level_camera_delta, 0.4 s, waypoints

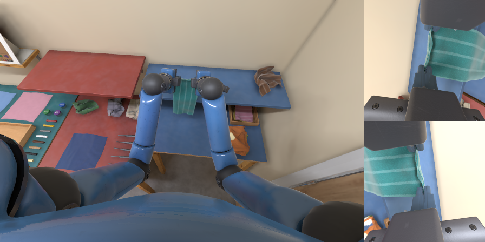R 72 511 529, -11 59 80, 4 -80 60, 3. L -22 512 539, 33 59 74, -8 80 -59, 3. Base. Camera 1755, 0 86 52, 100 0 0

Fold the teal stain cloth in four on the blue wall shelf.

R506500547498500501497 L505500546497500500497 B500500500
